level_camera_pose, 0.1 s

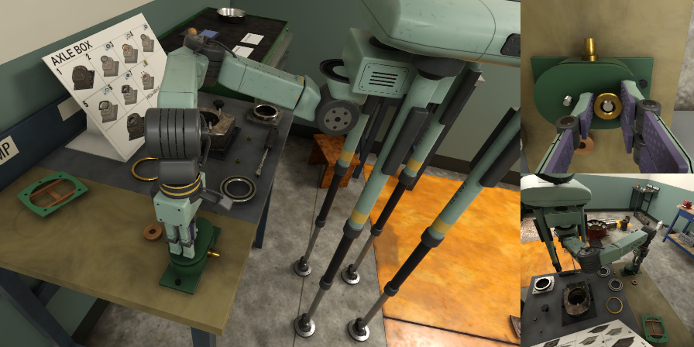R -93 491 342, 0 100 0, -24 0 -97, 26. Base. Camera 573, 7 67 74, 100 -10 0
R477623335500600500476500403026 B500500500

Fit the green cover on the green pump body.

R477625335500600500475500403015
